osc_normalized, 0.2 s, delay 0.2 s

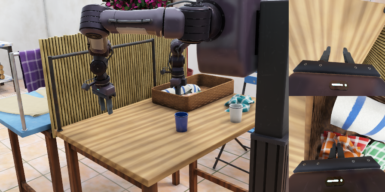R 516 -333 36, 0 0 -100, 26 -97 0, 4. L 564 149 113, 7 -15 -99, 99 -13 9, 42. Camera -448 1068 583, 62 -72 -29, -77 -64 -5

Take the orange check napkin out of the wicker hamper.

[-0.009, -0.004, 0.033, 0.001, 0.001, -0.014, 0.90, 0.000, 0.000, 0.000, 0.000, 0.000, 0.000, 0.24]
